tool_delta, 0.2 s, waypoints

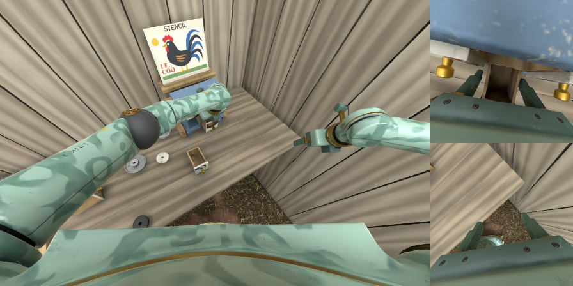R 351 442 302, 0 91 42, 100 -1 2, 82. L -34 515 495, -22 91 35, 85 0 52, 78. Base. Camera 1453, 0 83 56, 100 0 0

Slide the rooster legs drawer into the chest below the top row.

R500500500 L498500500 B500500500
